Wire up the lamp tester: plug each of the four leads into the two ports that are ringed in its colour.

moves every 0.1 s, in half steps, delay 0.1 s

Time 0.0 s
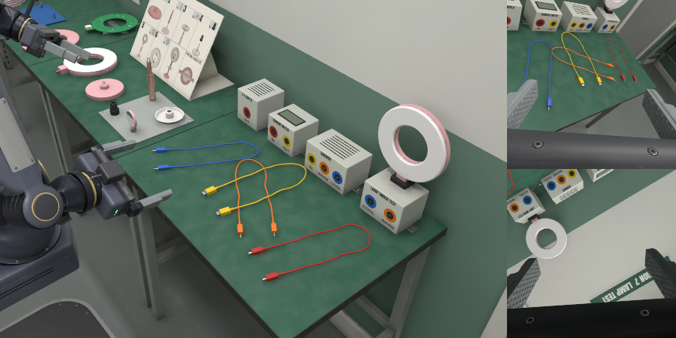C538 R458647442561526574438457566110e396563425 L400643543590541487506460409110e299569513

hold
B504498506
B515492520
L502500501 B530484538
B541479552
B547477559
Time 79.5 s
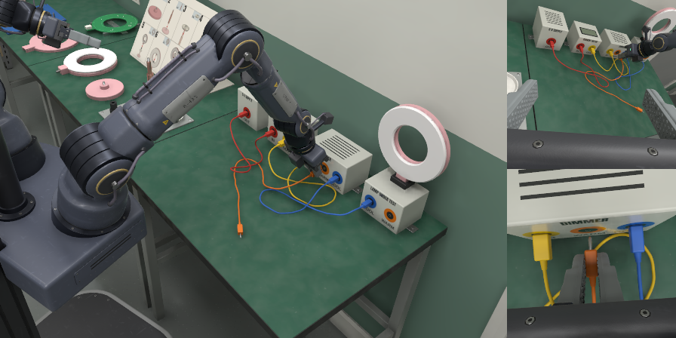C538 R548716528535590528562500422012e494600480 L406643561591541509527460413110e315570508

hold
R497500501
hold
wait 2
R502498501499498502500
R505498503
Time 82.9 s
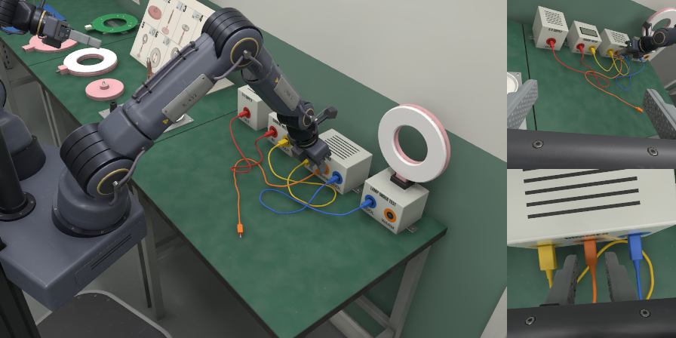C538 R548710528536590525557500418028e489595482 L406643561591541509527460413110e315570508

R452486463500550500500
R451496460499558502500
R449500459497560501500
R449502459498562499500
R450502462500562500500
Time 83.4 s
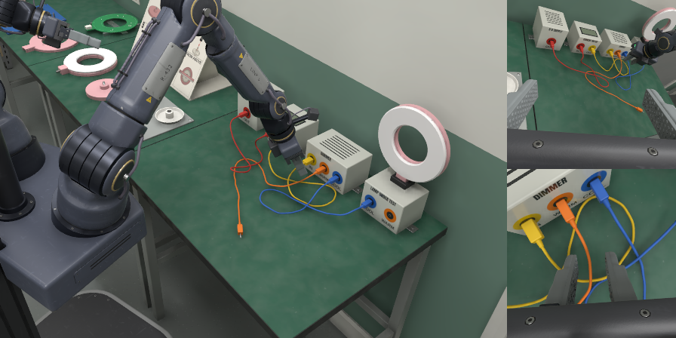C538 R535708518543590505512500401028e467590500 L406643561591541509527460413110e315570508

R450502462500562500500
R449502459500564500500
R447502458500562500500
R449502459499560502500
R447502458499562502500e463514523
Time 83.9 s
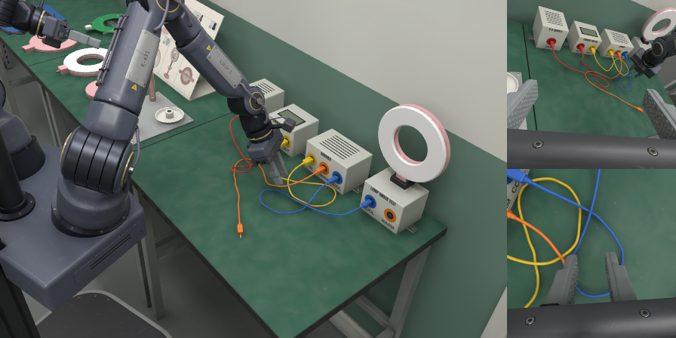C538 R521709508539590482456501410028e450594511 L406643561591541509527459413110e315570508

R449502459499562502500
R449502459500562500500
R451502460500562500500
R449504459500562500500
R451506460500560500500
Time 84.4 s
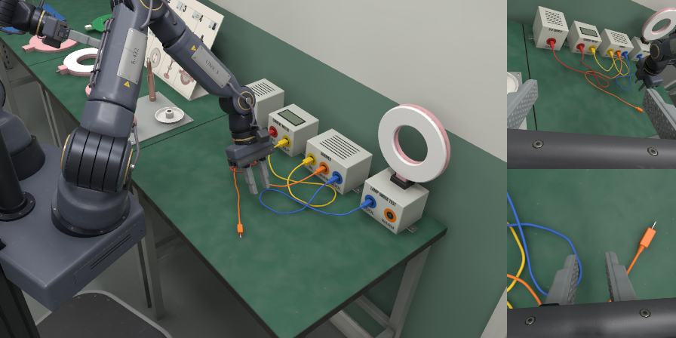C538 R508709498522590464414500449028e443597516 L406643561591541509527459413110e315569508

R454508459499556502500
R462518461499548502500
R468526462502540501500
R481518476502522501500
R492506489500508500500
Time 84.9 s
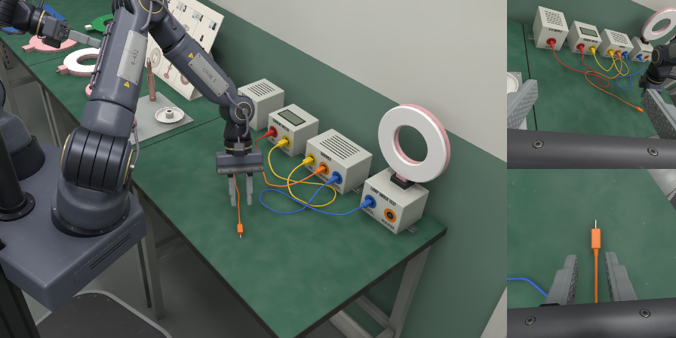C538 R498714488504591458400500490028e446600517 L406643561591541509527459413110e315569508

R499500497
hold
hold
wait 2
R502500496
hold
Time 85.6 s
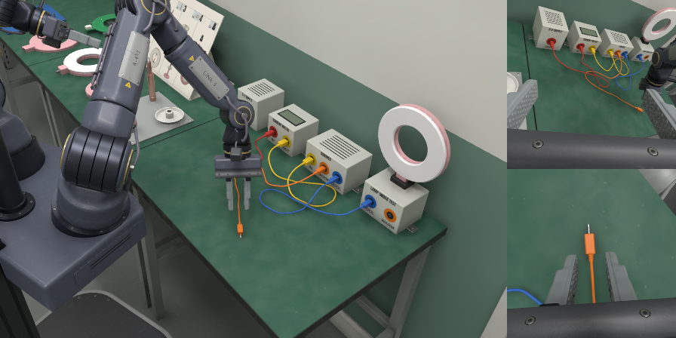C538 R498714488504591458400500491028e446601518 L406643561591541509527459413110e315569508

hold
hold
R501520489
R503542481
R503548477
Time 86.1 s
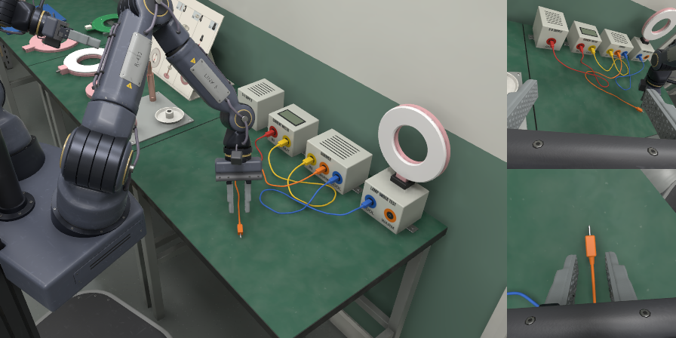C538 R498718486504590458400500491028e449603519 L406643561591541509527459413110e315570508

R502542479
R500534482
R500524487
R499512493
hold
